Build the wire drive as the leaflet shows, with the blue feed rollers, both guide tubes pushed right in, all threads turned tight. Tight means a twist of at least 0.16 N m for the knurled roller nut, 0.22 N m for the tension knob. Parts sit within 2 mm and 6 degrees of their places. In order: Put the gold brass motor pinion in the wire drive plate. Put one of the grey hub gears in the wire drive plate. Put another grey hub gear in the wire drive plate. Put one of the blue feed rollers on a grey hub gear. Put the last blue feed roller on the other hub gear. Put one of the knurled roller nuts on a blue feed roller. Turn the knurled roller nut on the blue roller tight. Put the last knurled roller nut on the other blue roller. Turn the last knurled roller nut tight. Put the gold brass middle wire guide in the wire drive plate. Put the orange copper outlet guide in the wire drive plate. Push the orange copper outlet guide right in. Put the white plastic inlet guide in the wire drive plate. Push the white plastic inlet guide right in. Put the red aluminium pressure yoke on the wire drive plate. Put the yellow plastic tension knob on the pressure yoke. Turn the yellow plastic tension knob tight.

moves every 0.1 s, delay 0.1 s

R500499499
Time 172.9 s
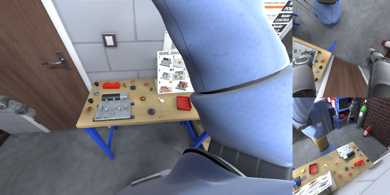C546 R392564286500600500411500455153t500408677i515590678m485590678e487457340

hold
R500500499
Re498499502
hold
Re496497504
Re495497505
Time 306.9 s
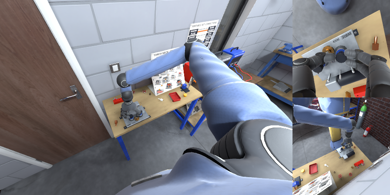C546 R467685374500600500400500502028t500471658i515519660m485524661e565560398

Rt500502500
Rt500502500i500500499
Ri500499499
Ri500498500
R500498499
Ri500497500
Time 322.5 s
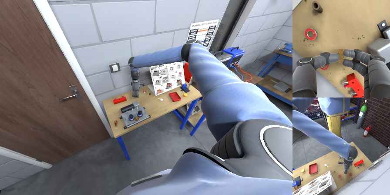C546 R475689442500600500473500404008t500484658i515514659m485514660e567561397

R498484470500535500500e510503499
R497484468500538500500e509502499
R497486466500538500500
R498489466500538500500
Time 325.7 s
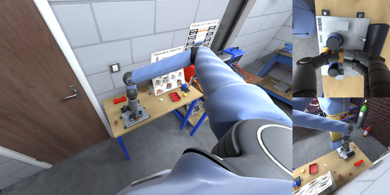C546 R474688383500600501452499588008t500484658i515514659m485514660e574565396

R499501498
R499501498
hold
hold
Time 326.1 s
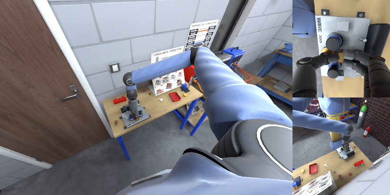C546 R474689383499600501453498588008t500484657i515514659m485514659e574566396

R500500499t500506497i500494497m500494497
Rt500499500i500499500m500499500
Rt500498500i500501500m500501500
Rt500498500i500503500m500503500
Rt500497500i500504500m500504500
hold
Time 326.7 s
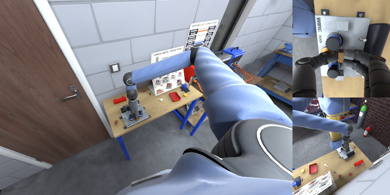C546 R474689383499600501453498588012t500481658i515516659m485516660e574566396

hold
hold
Rt500498501
R499498498
hold
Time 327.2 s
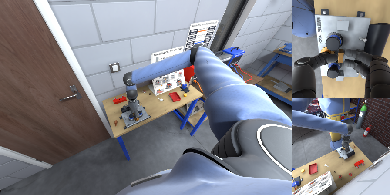C546 R474689383500600501453499588017t500480657i515519659m485519660e574566396

Rt500498501
R500494499
R500486499
R499479499t500495500i500506500m500506500
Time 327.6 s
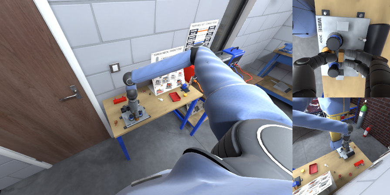C546 R474688383499600501453499588019t500478658i515519659m485519660e574565396

R497474498500498500500t500495500e499481501
R491477496500493499500i500506500m500506500
R484485494500487498500i500503501e474473505
R476493491500480496500e460478506
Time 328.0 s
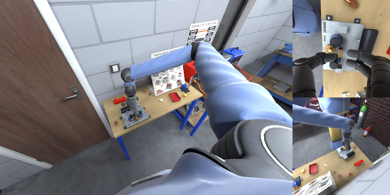C546 R471680382500600502447498585029t500473658i515524659m485525660e573559397

R470495490500474493500t500500501e448486506
R465499487499470491500e436494503
R461503485498467489500e425495500
R459506484497465488500e419497495
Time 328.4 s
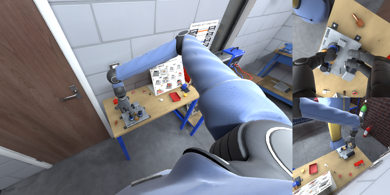C546 R459679378509600502418506557030t500473659i515525660m485526660e551551399

R458506485496465488500e420497491
R461507485495467489500e421488485
R464507486495469491500e427484481
R470508489495474493500e440486481
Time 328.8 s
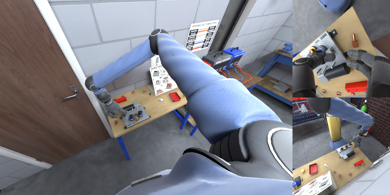C546 R441682371525597505403525504030t500473659i515525660m485526660e509546392

R477511491496480496500e452489482
R485512494497487498500e469493488
R493512496498494499500e484502494
R498509498499498500500
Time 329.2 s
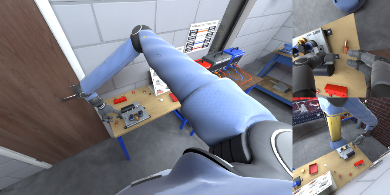C546 R435688369529595506406530483030t500473659i515525660m485526660e496543388

hold
hold
hold
hold
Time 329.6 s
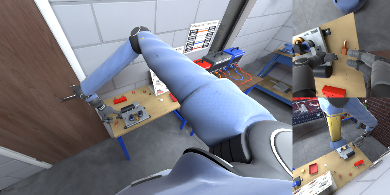C546 R434689369529596505406530482030t500473659i515525660m485526660e494544387

R499506498
R499514499500501500500
R499519499
R499520499501501500500
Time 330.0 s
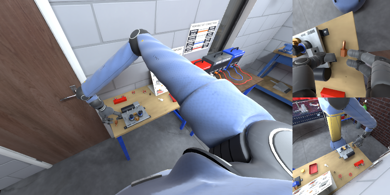C546 R434695369529596505406530483030t500473659i515525660m485526660e494548387

R499516498
R499511497t500505500i500496500m500496501
R499504499i500495500
Rt500505500i500495500m500495500
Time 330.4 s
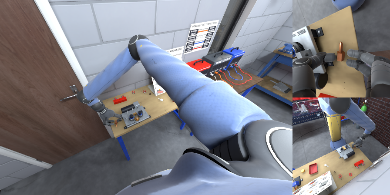C546 R434700369529595505406530483026t500475659i515524660m485524660e492552386

Rt500503500i500495500m500494500
Rt500503500i500495500m500494500
Rt500498500i500495500m500495500
Ri500495500m500494500
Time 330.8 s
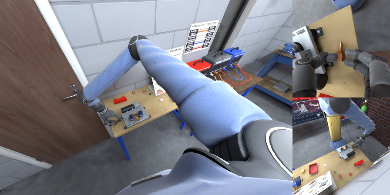C546 R434700369529595506406530483016t500479659i515518660m485518661e492553386

Ri500495500m500500499
Ri500495500
Rt500502499i500500499m500499499
Rt500505498i500499499m500496499
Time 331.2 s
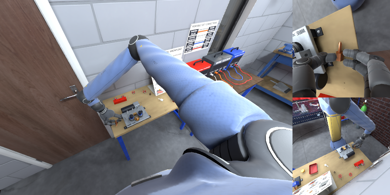C546 R434700369529596506406530483017t500476659i515513661m485517660e493553386

Rm500495499
Rt500505498i500497498m500496499
Rt500505498i500496498m500496499
Rt500506498i500495498m500495498
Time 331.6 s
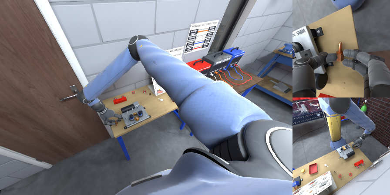C546 R434700369529596506406530483014t500478659i515514660m485514660e493553386

hold
Rt500507497m500494498
R500498499
R500491499t500508496i500494497m500494497
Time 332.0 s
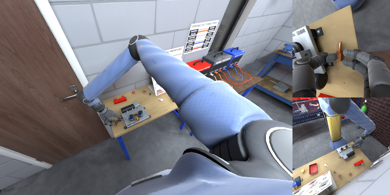C546 R434700369529596506406530483014t500478659i515514660m485514660e493553386

R501483499500501500500e503489501
R503476501500503500500t500509496i500493496m500493496e509483504
R508473504501505501500i500492496m500492496e514483505
R517473511502510501500t500510495m500492495e527484510
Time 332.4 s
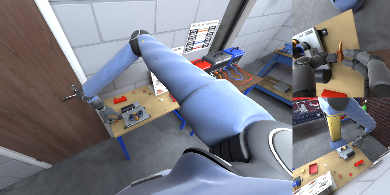C546 R435692369529596505405529486014t500478659i515514661m485514661e495547387

R527476517502515501500i500492495m500491495e539487514
R536480523501520502500i500491495e550492516
R540481526500524503500t500511494e559492516
R544486526499526503500m500490495
